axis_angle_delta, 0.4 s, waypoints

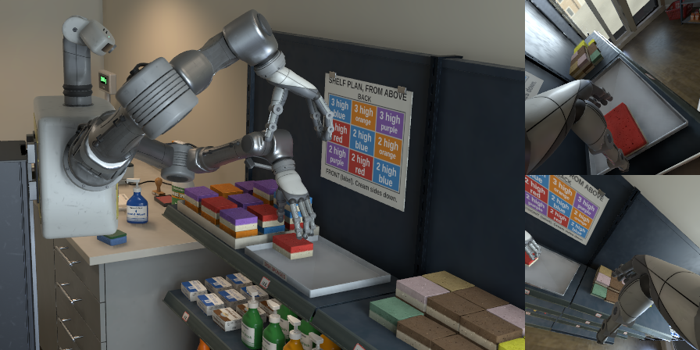R 465 -314 417, 0 0 -100, 100 0 0, 104, tips 9 -10 133, 25 112 135, 7 113 135, -11 113 131. L 609 86 78, 4 5 -100, -19 98 4, 104, tips 8 13 132, 25 -115 134, 7 -115 135, -11 -115 130. Base. Camera -84 -1800 733, 30 92 -25, 95 -30 3

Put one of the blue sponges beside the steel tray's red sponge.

right position: 0.0 0.1 0.0
left position: 4.7 13.5 7.2; rotation: -0.27 0.77 0.58 2.4; gripper: 10.3; thumb: 0.0 -0.1 0.1; index: 0.0 0.0 0.0; middle: 0.0 0.1 0.0; ring: 0.0 0.0 0.0
base: 0.0 0.0 0.0
